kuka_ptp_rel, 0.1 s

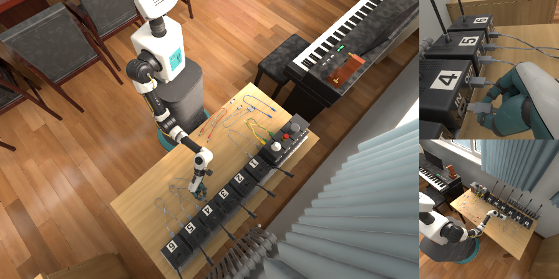R joints 22 11 74 -42 -70 128, 567 -457 52, 66 -24 -71, -30 -95 4, 5, tips 14 33 125, 17 60 126, 7 45 63, -10 43 56, -22 42 51. Torso joints 325. Base. Camera 650 -501 1199, -20 28 -94, 81 58 0

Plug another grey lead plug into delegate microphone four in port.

PTP_REL {A1 0.01, A2 0.07, A3 0.15, A4 0.39, A5 -0.13, A6 -0.11}
GRIP(0.0)
